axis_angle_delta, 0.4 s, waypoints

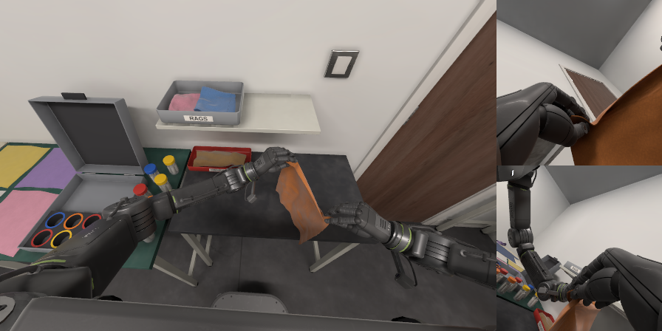R 319 -188 276, 33 75 -57, 23 52 82, 0, tips 11 38 105, 19 42 105, 1 41 107, -10 38 102, -23 40 92. L 504 -112 274, 27 -95 -17, -5 16 -99, 0, tips 14 -37 102, 19 -46 105, 4 -44 104, -11 -41 102, -23 -42 91. Base. Camera 128 3 709, 63 4 -78, 6 -100 0

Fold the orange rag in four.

right position: 3.0 2.2 -1.6; thumb: 0.4 2.5 -1.2; index: -0.3 -1.4 -0.7; middle: 0.3 -1.0 -0.5; ring: 0.0 0.0 0.0; little: 0.0 0.0 0.0
left position: 3.2 2.2 -1.6; rotation: -0.97 -0.25 -0.03 4.4; thumb: 0.1 -1.4 -0.7; index: -0.3 1.1 -0.4; middle: 0.0 0.4 -0.2; ring: 0.0 0.0 0.0; little: 0.0 -0.1 0.0
base: 0.0 0.0 0.0
